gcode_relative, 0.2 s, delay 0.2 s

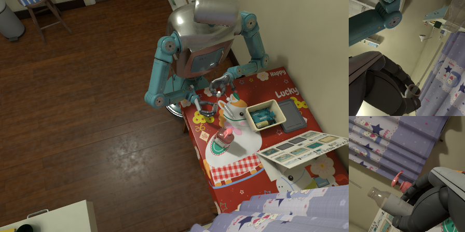R 437 -73 843, 56 76 33, 81 -59 -3, 25, tips 15 25 124, 21 65 126, 4 66 125. L 426 -82 1023, 79 -44 42, 44 89 10, 17, tips 15 -29 124, 21 -62 126, 4 -58 125. Base. Camera 834 -537 2061, -34 17 -93, 39 92 3

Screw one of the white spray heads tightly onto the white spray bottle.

T1 G91 G1 X0.0 Y0.0 Z0.0 A0.0 B0.0 C0.0 S10.0
T1 M100 (thumb) 1.5 0.9 -0.8
T2 G91 G1 X0.0 Y0.0 Z0.0 A0.0 B0.0 C0.0 S1.7
